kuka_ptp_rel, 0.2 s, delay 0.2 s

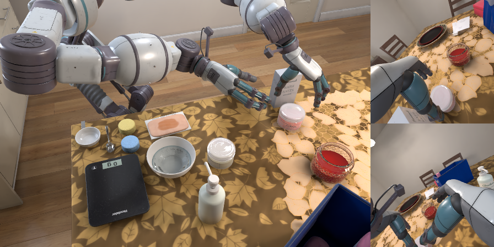R joints -40 127 64 122 10 -70 172, 847 -177 203, 77 49 -41, 57 -81 11, 108, tips 21 -7 153, 30 122 155, 6 122 154. L joints 120 14 -78 72 48 -81 63, 957 -57 130, 0 0 -100, -99 -11 0, 107, tips 21 6 153, 30 -122 155, 5 -122 155. Torso joints 283. Camera 1009 -897 768, -36 61 -71, 87 49 -1

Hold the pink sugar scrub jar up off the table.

R: PTP_REL {A1 -0.02, A2 -0.03, A3 -0.01, A4 -0.04, A5 -0.02, A6 0.07, A7 0.01}
R: GRIP(107.7)
L: PTP_REL {A1 -0.01, A2 -0.39, A3 -0.17, A4 -0.52, A5 -0.19, A6 -0.67, A7 0.61}
L: GRIP(106.8)
